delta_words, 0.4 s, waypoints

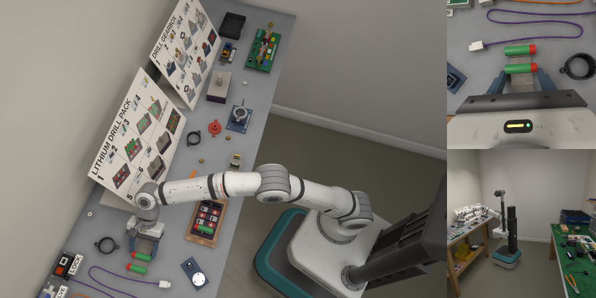R -212 1168 245, -15 81 -57, -97 0 25, 66. Camera 1187, 4 88 48, 100 -5 0

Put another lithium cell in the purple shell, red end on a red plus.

R right 33 up 66 away 16 tipnear 4 cw 21 tipright 15 close 12
